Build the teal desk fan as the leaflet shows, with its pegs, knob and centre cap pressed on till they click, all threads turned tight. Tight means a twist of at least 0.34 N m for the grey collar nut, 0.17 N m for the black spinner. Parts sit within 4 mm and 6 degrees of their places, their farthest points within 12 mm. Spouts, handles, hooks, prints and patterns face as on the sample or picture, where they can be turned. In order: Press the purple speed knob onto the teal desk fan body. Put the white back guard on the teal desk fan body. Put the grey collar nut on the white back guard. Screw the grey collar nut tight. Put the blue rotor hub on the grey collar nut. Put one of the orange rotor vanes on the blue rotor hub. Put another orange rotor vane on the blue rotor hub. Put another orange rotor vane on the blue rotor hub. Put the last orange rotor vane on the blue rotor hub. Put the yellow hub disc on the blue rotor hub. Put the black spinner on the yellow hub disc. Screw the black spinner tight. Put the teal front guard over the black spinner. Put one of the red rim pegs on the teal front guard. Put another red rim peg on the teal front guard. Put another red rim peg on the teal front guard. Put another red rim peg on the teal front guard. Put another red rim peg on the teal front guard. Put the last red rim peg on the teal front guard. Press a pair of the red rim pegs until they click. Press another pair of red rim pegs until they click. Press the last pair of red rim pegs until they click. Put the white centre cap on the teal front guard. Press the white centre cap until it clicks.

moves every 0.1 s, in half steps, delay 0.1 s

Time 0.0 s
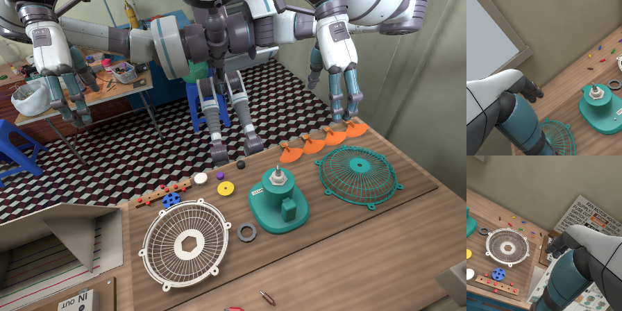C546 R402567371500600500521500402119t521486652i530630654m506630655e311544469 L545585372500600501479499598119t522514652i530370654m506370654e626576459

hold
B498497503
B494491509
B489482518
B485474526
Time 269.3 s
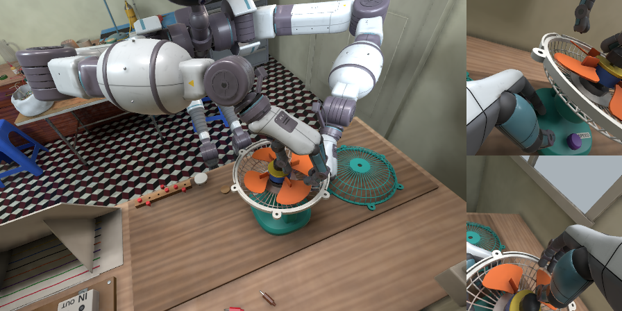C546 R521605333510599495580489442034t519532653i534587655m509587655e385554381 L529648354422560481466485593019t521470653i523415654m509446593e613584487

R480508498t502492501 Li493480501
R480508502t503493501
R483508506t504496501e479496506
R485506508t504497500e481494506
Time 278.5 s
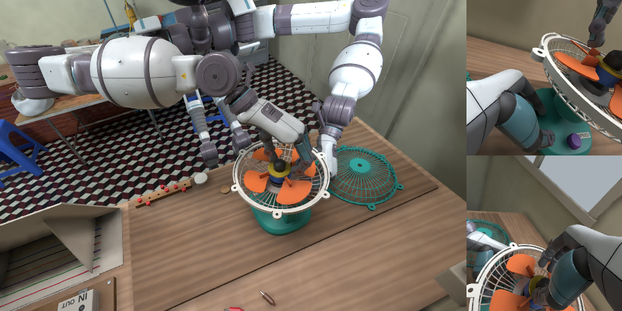C546 R517606343510599495581489442040t523526654i534587655m509587655e378552382 L529647354422560481466485593019t521470653i522414654m509446593e613584487

R523504490t500506499
R522504486t498505499
R520506484
R518506480 Li494482500
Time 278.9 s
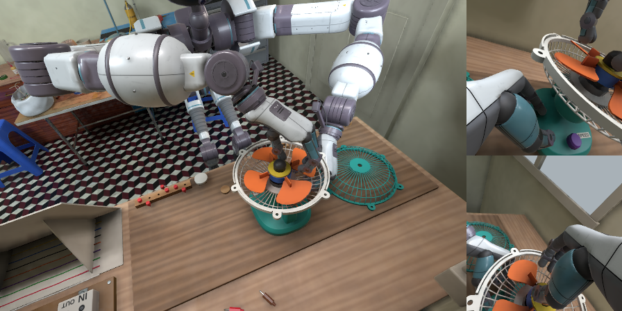C546 R521606343510599495581489442037t524530653i534587655m509587655e382551382 L529647354422560481466485593019t521470653i522415656m509446593e613584487

R515506477t497502500
R511506475t496500500
R507506473 Li494482500
R503504472t495497501
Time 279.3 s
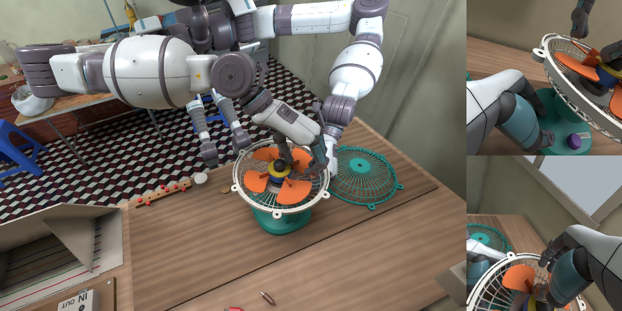C546 R524606340510599495581489442033t524533653i534587655m509587655e386552381 L529647354422560481466485593019t521470653i522415655m509446593e613584487

R499504472t495496501
R493506473t496495501e496504500 Li494482500
R489508475t496494500e492500501
R484508480
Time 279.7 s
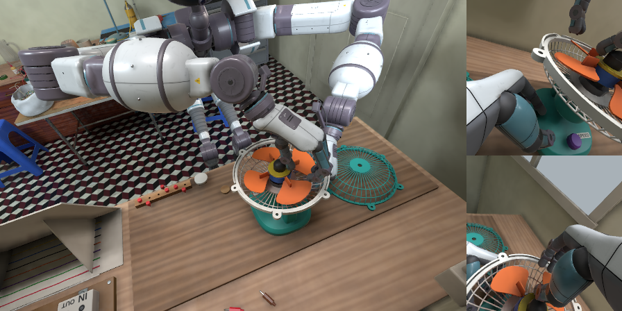C546 R524606336510599495580489442033t521533653i534587655m509587655e386553381 L529647354422560481466485593019t521470653i522415655m509446593e613584487

R480506482t497492500
R477506487t498492501
R479506494t499491501
R480506500t501492501
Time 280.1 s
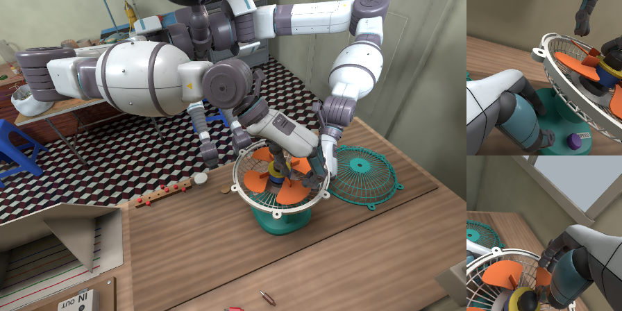C546 R520606333510599495581489442036t518531653i534587655m509587655e384554381 L529648354422560481466485593019t521470653i523415655m509446593e613584487

R481506504
R483504506t503495501
R485504508t504498501
R489504511
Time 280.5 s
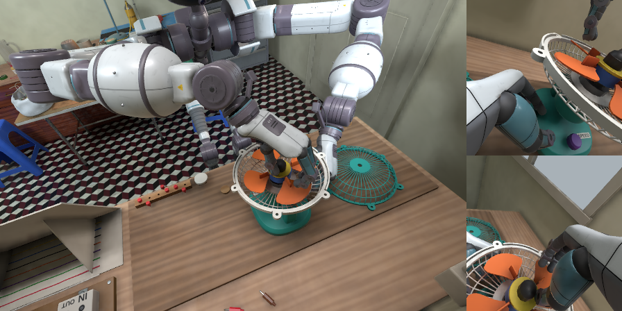C546 R516606334510599495581489442042t518525653i534587655m509587655e379554381 L529647354422560481466485593019t521470653i523415655m509446593e613584487

R493504513t504501500 Li494482501
R496504514t504501500e491492505
R498504516t504502500e493490505
R502504516t503502500e496492504
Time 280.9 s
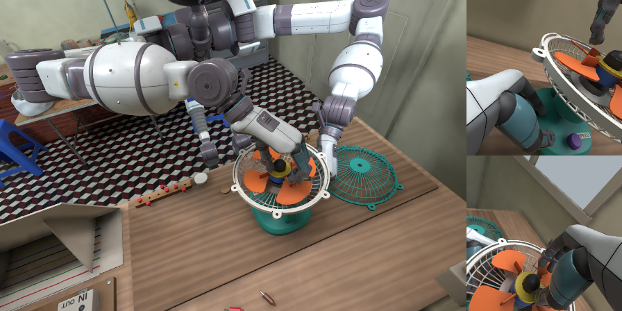C546 R514606337510599495581489442041t520525654i534587655m509587655e376554382 L529647354422560481466485593019t521470653i523415655m509446593e613584487

R506504515t503503500e500494502
R507506513t503504499
R503506510502500502500
R500506504509500509500t502504499
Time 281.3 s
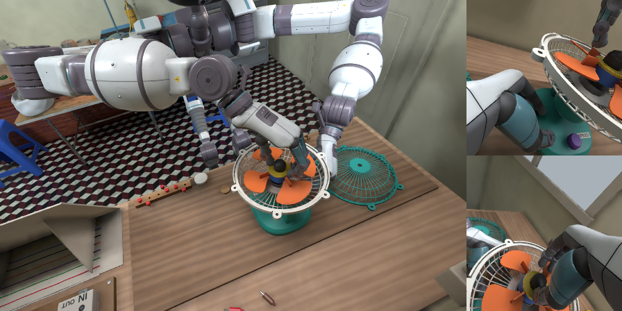C546 R514606341510599495581489442041t522526654i534587655m509587655e376552383 L529647354422560481466485593019t521470653i522414655m509446593e613584487

R498506500514500518500t500503500
R500506496510500515500t498501500
Rt498499500
Rt498499500
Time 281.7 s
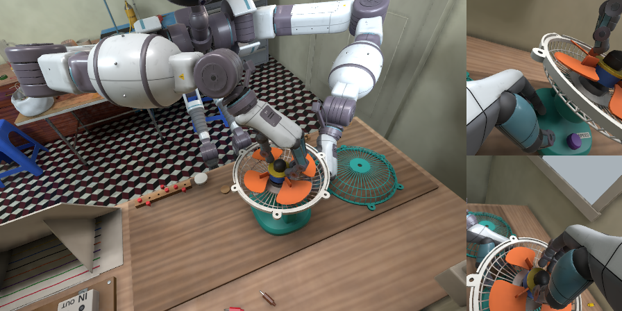C546 R513607342502600501581499442037t523530653i534587655m509587655e379551382 L529647354422560481466485593019t521470653i522415655m509446593e613584487

hold
hold
R502506496502498500500t500502500i500496500m500496500
R503508494t500504500i500495500m500495500
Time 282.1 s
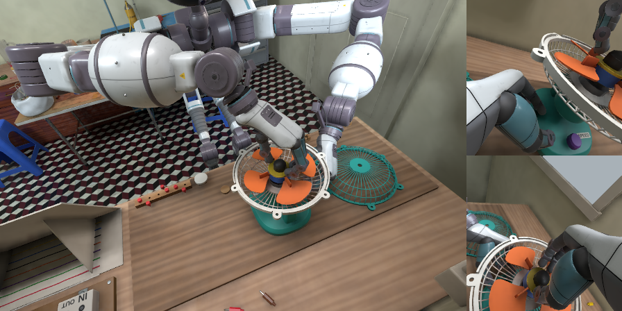C546 R513606342501600501581500442038t522529653i534587655m509587655e380551383 L529647354422560481466485593019t521470653i522415655m509446593e613584487

Rt500504500i500495500m500495500
R503508494500502500500t500504500i500494500m500495500
R502508496500512500500t500503500i500495500m500495500
R502506496500522500500t500499500i500494500m500495500e509476507
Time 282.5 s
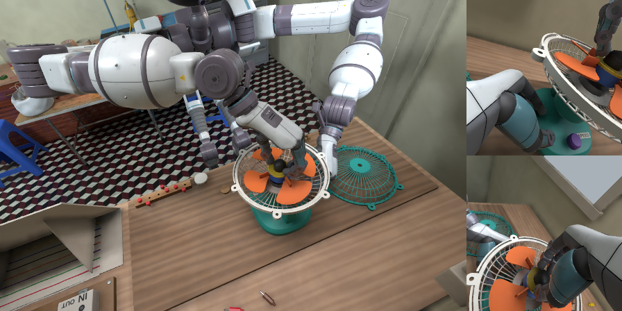C546 R513607342501600502582500442028t522533653i534581655m509582655e380552382 L529647354422560481466485593019t521470653i522415655m509446593e613584487

R502504496500536500500i500499500m500495500
R502504496500546502500t500498500m500494500e520480504
R502506496500552502500t501512498i499493498m500494498e527496497
R503506494500554502500t502526493i498486496m499489494
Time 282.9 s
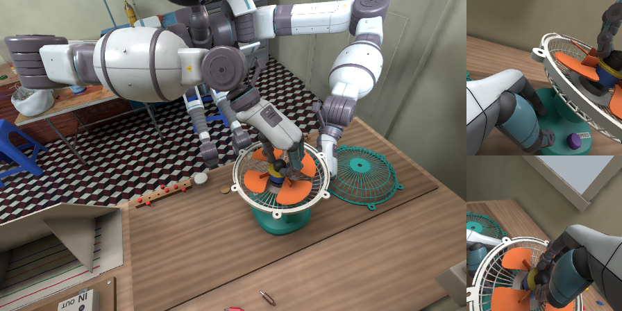C546 R513607342502600501567500425025t522532653i534579655m509577655e382547384 L529647354422560481466485593019t521470653i522414655m509446593e613584487

R500506496500554500500t504535488i497482494m499484491
R502504496500554500500e539498496
R503504494500554502500t505531489m499484493
R503504494502554502500t505532489 Li494483501
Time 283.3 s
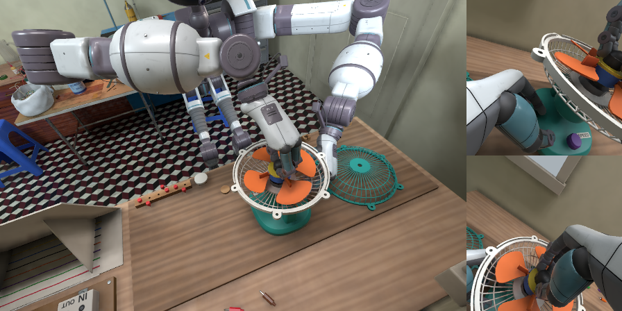C546 R513607343502600501535500406020t520536653i534576654m509577654e388546383 L529647354422560481466485593019t521470653i522414655m509446593e613584487

R503504494500554502500t507534488i497484494m498482492
R501504494500554502500t509534488
R501504494500554502500t511534488e562480507
R500504496502552502500
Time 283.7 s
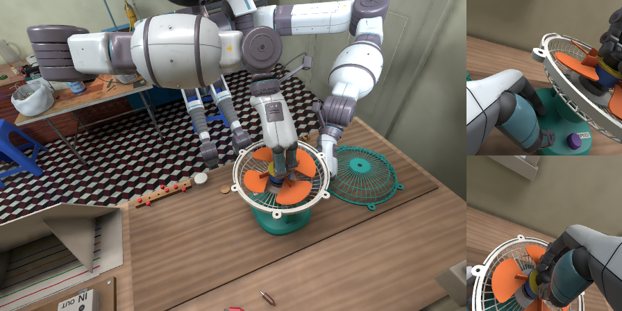C546 R514608342502600501499501400019t515536652i533573654m509578655e398544383 L529647354422560481466485593019t521470653i522415655m509446593e613585487

R500502496500544502500
R498502496500534502500t515534488i498487495m498480491
R498502496502520502500
R498502498502510500500t517534488
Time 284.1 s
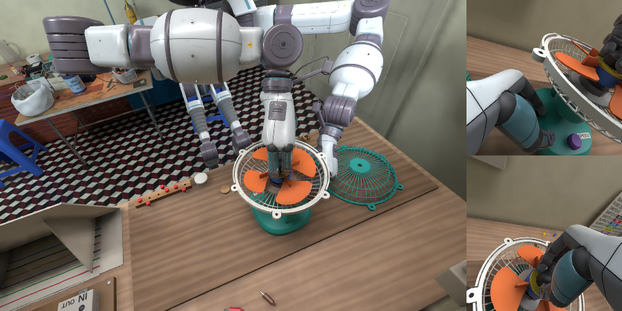C546 R514608342502600500471501404019t513536652i533572654m509579655e408542384 L529647354422560481466485593019t521470653i523415655m509446593e613584487

hold
Rt518534488
Li494482500
Rt510518496i498494498m500489496 L502520500
R498500496t499500500i499500500m500499500 L502508500
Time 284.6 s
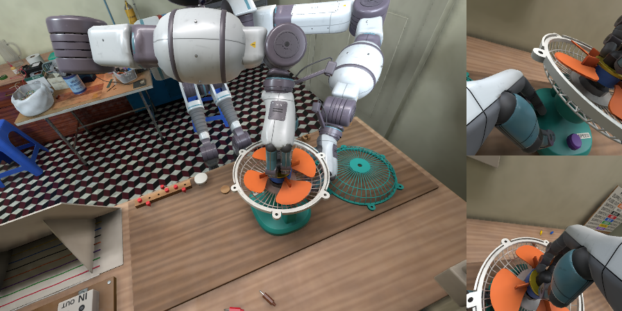C546 R514608342501600500467501405018t514536652i534572654m508578655e409542384 L529647354422560481466485593019t521470653i522415655m509446593e613584487

R498498496t499499500i500501500m500501500 L508494501
R498496498 L518480502
R500490500t501501500i500501500m500501500 L536466506i495490500
R500484500t501501500m500501500 L555452512i499505500
